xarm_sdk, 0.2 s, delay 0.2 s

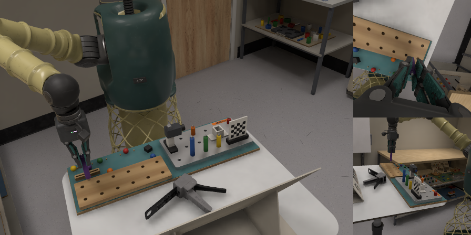R 771 -213 142, 0 0 -100, 23 -97 0, 11. Camera 1524 -30 785, -80 11 -59, 18 98 -6
arm.set_servo_cartesian([770.6, -212.7, 142.2, 179.9, 0.2, 13.1])
arm.set_gripper_position(82)

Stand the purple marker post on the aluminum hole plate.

arm.set_servo_cartesian([757.8, -122.2, 153.8, 179.8, 0.3, 13.1])
arm.set_gripper_position(0)
